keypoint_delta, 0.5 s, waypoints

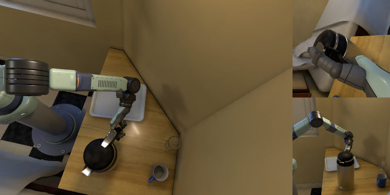R -16 743 118, 43 20 -88, -84 45 -31, 2, tips 113 37 62, 22 56 108, 4 52 105, -17 132 109, -23 37 54. Camera 983, 10 92 39, 99 -11 0

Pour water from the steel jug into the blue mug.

R497499493509507507503513505t500500500i500498505m500506508r501503498l499500501
